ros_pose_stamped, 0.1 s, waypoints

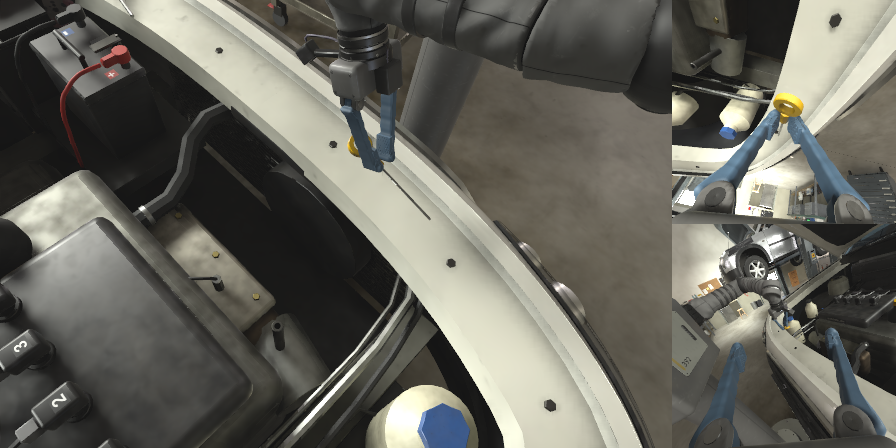R 364 -245 1139, 26 96 -12, 93 -28 -22, 124. L 442 251 945, -1 41 -91, -96 -25 -10, 13. Camera 765 539 1481, -33 -37 -87, -82 56 7
right_pose: {position: {x: 0.3636, y: -0.2454, z: 1.1387}, orientation: {x: -0.642, y: -0.383, z: -0.480, w: 0.459}}
right_gripper: {position: 0.1240}
left_pose: {position: {x: 0.4425, y: 0.2506, z: 0.9447}, orientation: {x: -0.779, y: 0.592, z: 0.131, w: 0.161}}
left_gripper: {position: 0.0130}

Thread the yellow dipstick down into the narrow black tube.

right_pose: {position: {x: 0.3637, y: -0.2452, z: 1.1386}, orientation: {x: -0.642, y: -0.383, z: -0.479, w: 0.459}}
left_pose: {position: {x: 0.4953, y: 0.2751, z: 0.9547}, orientation: {x: -0.836, y: 0.542, z: -0.012, w: 0.083}}
left_gripper: {position: 0.0000}
